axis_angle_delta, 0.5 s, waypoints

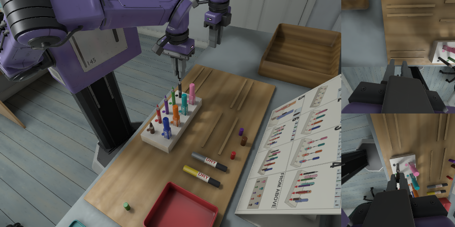R 376 121 167, 0 0 -100, 98 20 0, 12. L 380 330 184, 0 0 -100, 0 -100 0, 21. Base. Camera 773 -312 610, -49 46 -74, 74 67 -7

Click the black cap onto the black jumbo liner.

right position: 0.0 -0.1 -1.5; gripper: 0.0
left position: 0.0 0.0 0.0
base: 0.0 0.0 0.0
